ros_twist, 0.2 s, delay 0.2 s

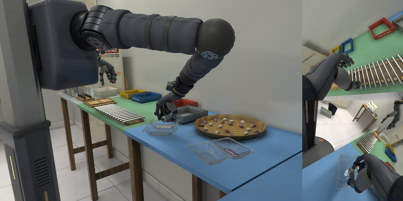R 337 -238 52, 0 0 -100, -3 100 0, 4, tips 18 33 106, 19 59 108, 6 45 64, -10 42 57, -22 42 51. L 420 220 185, 0 0 -100, -100 0 0, 60, tips 15 -10 124, 21 -84 125, 4 -84 125, -12 -85 122, -27 -87 109. Camera -387 -807 352, 73 65 -22, 66 -75 -5

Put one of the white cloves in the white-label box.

right_twist: {linear: {x: -0.014, y: 0.013, z: -0.082}, angular: {x: 0.00, y: 0.00, z: 0.07}}
right_gripper: {position: 0.000}
right_thumb: {thumb_x: 0.000, thumb_y: 0.000, thumb_z: 0.000}
right_index: {index_x: 0.000, index_y: 0.000, index_z: 0.000}
right_middle: {middle_x: 0.000, middle_y: 0.000, middle_z: 0.000}
right_ring: {ring_x: 0.000, ring_y: 0.000, ring_z: 0.000}
right_little: {little_x: 0.000, little_y: 0.000, little_z: 0.000}
left_twist: {linear: {x: 0.000, y: 0.000, z: 0.000}, angular: {x: 0.00, y: 0.00, z: 0.00}}
left_gripper: {position: 0.060}
left_thumb: {thumb_x: 0.000, thumb_y: 0.000, thumb_z: 0.000}
left_index: {index_x: 0.000, index_y: 0.000, index_z: 0.000}
left_middle: {middle_x: 0.000, middle_y: 0.000, middle_z: 0.000}
left_ring: {ring_x: 0.000, ring_y: 0.000, ring_z: 0.000}
left_little: {little_x: 0.000, little_y: 0.000, little_z: 0.000}
